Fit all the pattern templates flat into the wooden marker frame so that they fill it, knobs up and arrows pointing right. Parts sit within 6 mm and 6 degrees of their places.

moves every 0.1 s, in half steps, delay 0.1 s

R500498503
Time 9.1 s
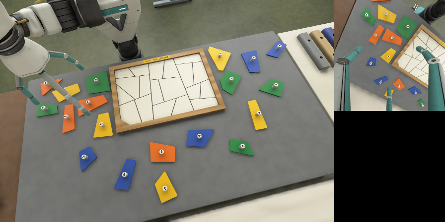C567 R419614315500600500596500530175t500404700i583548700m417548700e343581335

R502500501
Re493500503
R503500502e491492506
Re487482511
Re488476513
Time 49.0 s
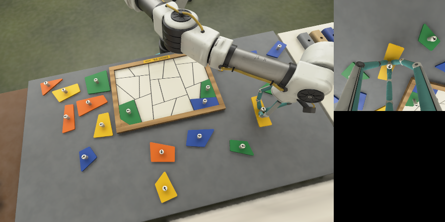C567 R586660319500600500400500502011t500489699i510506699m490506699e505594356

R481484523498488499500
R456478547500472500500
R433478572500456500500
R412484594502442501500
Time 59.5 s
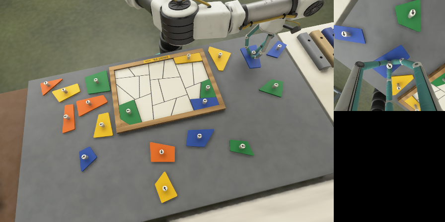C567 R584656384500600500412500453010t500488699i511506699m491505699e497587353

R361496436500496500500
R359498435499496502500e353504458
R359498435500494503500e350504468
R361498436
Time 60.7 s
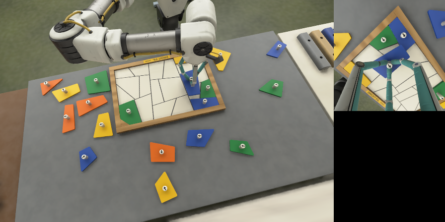C567 R512656350501600500416500446010t500489699i511506699m491505698e421593350

R361498436499496502500
R363498437499496502500
R364498439499496502500
R373500440499496502500
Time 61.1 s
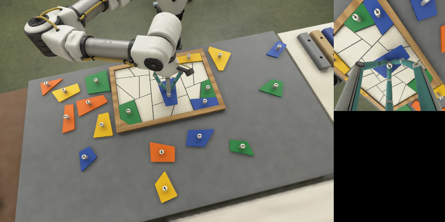C567 R488656338501600500417501444010t500489699i511506699m491505698e400597360

R393506450499496502500
R418514463
R454524479
R480530490
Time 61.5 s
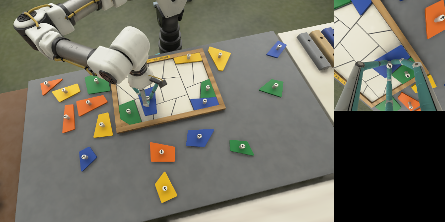C567 R470658330501600500418501443010t500489699i511506699m491505698e391600368

R496526499
R500518503
hold
hold
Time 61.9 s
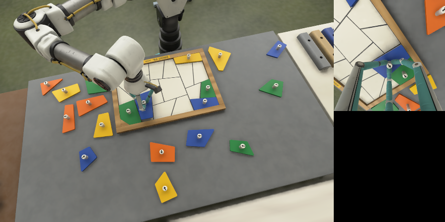C567 R468662329500600500418500443010t500489699i511506699m491505698e390601369

hold
hold
R503504502498498499500
R504508501498496499500
R504514501
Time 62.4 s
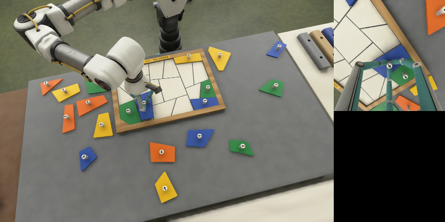C567 R469664329500600499419500442010t500489699i511506699m491505698e390602369

R503512502
R503512502
R500510503
R498506499
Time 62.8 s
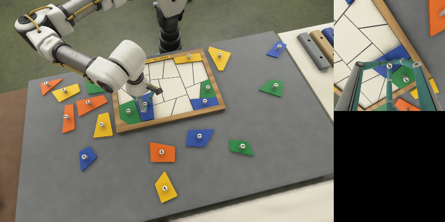C567 R469666329500600499419500441010t500489699i511506699m491505698e390602369

R495502496
R495498496
R497498498t500504499i495496498m505498499
R497498500t500501500i498499500m502500500
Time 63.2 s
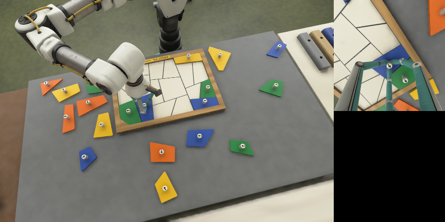C567 R468667328501600499419500441010t500488699i511506699m491505698e389602369

R500500500t500499500i501500500m500501500
Ri501501500m499501500e499496502
Rt500499500i502501500m498501500
Rt500498500i503502500m498501500
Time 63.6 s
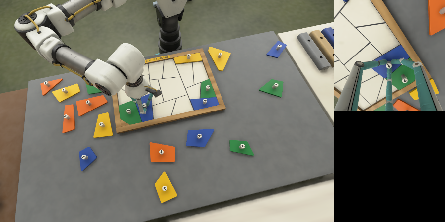C567 R468667328500600499419500441013t500486699i512506699m489506699e389602369

R500498503t500494500i505503500m495503500
Rt500493500i505503500m494504500
Rt500493500i504503500
Rt500495500
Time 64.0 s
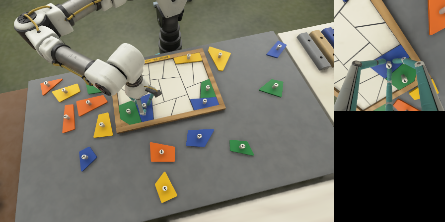C567 R468667328501600499419500441027t500479699i517509699m484509699e389602369

R500490503t500498500
R500474503t500499500
R498456503500502500500t500504499i495497499m505497499
R491446506500504500500t500507499i492496498m507496498
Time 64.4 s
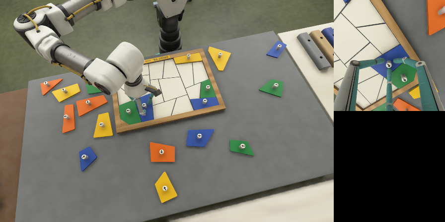C567 R468664328501600499419500441028t500478699i517510699m484509699e389601369

R476448510500512500500t500502501i501501501m498501501
R444464516500526500500
R412482525500542500500t500497501
R382496533500554500500i502501500
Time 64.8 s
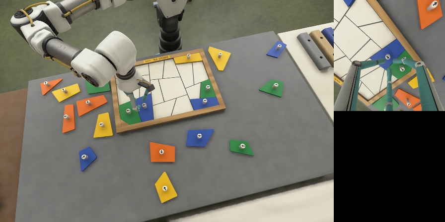C567 R460658330501600499412500452028t500480700i518510700m482510700e384601375

R367498537500562500500
R360498539502564501500
R360498539502566501500
R360498539502566501500
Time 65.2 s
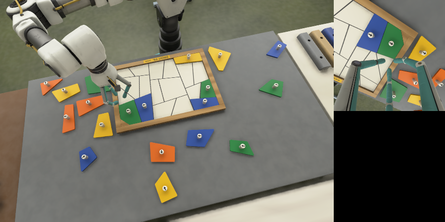C567 R437658336501600499401501487029t500479700i518511699m482510700e371605393

R357498540502566501500e448532616
R357498540502566501500e459534611
R359498538502566501500e467528607
R360498539502566501500e473500609
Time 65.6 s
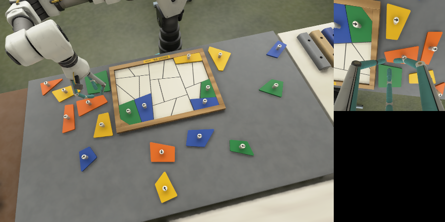C567 R412658342501600500404501526029t500479700i518511699m482510700e363611413

R360498539500566503500e477470610
R359498541500566503500e482448613
R359496538499564502500e491434605
R357496540499564502500e496448591
